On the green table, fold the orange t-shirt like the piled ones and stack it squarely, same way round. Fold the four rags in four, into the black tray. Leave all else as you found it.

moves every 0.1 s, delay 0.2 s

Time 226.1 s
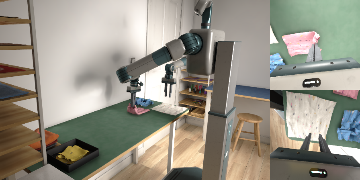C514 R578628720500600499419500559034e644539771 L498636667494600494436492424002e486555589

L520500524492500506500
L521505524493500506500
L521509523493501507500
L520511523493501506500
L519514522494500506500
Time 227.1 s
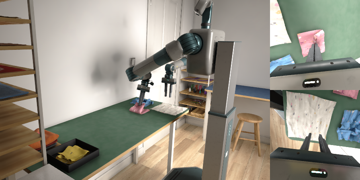C514 R579628721500600499419500559034e644539771 L513640685480595475439468428002e501559622

L510517510498500502500
L508513508498500502500
hold
hold
hold
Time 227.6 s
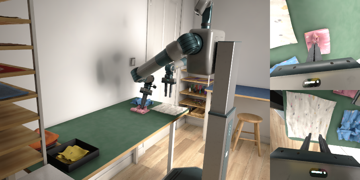C514 R579628721500600499419500559034e644539771 L518647690477593472440464429002e509562631

hold
hold
L499499497500500500510
L498498496500500500519
L496497494
L496495494
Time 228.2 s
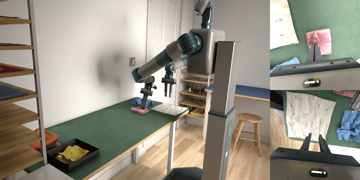C514 R578628721500600499419500559034e644539771 L519648691476593471440463429002e510562632

L499490497
L503484502
L506476506
L508471508501500500500
L506473506502500498500
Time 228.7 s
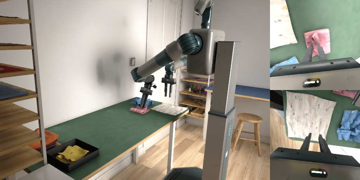C514 R578628720500600499419500559034e644539771 L518645690476593471440463429021e509562631

L504480503504500497494e490490496
L498490497508500494500
L494496492511500491495
L490499486514500489500
L487500481515500487500
